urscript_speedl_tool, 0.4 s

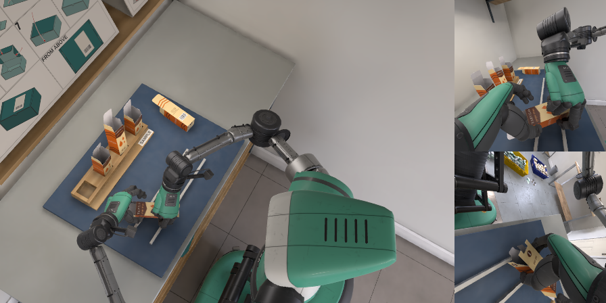R 23 1411 491, -27 95 16, 6 18 -98, 37, tips 16 21 124, 24 74 125, 6 73 125, -10 43 56, -22 42 51. L -49 1365 481, 51 84 19, 0 22 -98, 54, tips 15 -13 125, 24 -82 126, 6 -82 125, -10 -40 65, -21 -39 59. Base. Camera 2336, 14 88 45, 99 -16 0

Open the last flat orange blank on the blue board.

speedl(in_tool([0.000, 0.000, 0.000, 0.00, 0.00, 0.00]), a=5) # right
rq_move(196) # right
set_thumb([0.000, 0.000, 0.000]) # right
set_index([0.000, 0.000, 0.000]) # right
set_middle([0.000, 0.000, 0.000]) # right
set_ring([0.000, 0.000, 0.000]) # right
set_little([0.000, 0.000, 0.000]) # right
speedl(in_tool([0.004, 0.001, 0.071, 0.01, 0.00, 0.01]), a=5) # left
rq_move(106) # left
set_thumb([0.001, 0.008, 0.001]) # left
set_index([0.000, -0.004, -0.001]) # left
set_middle([0.000, -0.002, 0.000]) # left
set_ring([0.000, 0.002, 0.003]) # left
set_little([0.000, 0.000, 0.000]) # left
set_base([0.000, 0.000, 0.000])
